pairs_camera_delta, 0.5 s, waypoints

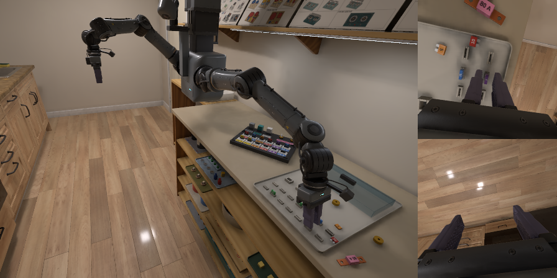R -615 -339 1187, -5 88 47, 41 45 -79, 94. L 325 260 669, 7 96 27, -88 18 -43, 22. Base. Camera 572, 5 -88 -47

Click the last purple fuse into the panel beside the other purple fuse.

R: position x=+0 y=+0 z=+0 | L: position x=-1 y=+10 z=+6 rotation rx=+0.0 ry=-0.2 rz=-0.1 grip=-22 | base forward=+0 left=+0 turn_left=+0.0
